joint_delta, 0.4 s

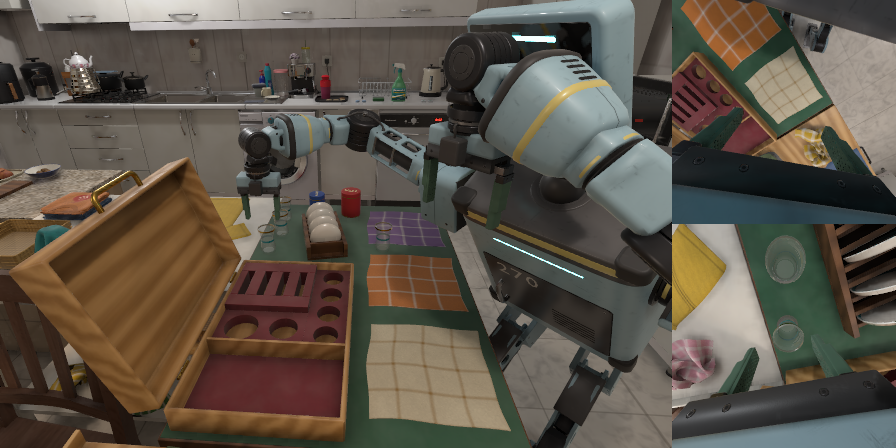R joints 23 109 7 80 109 -89 -57, 436 -635 920, 0 -1 -100, -76 65 0, 74. L joints 155 -1 -65 81 -61 115 -84, 361 -57 1137, 0 0 -100, 0 100 0, 110. Torso joints 288. Base. Camera 827 260 1386, -52 -72 -46, -81 59 -1

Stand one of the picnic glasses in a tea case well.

R497498500503499503503500 B500500500
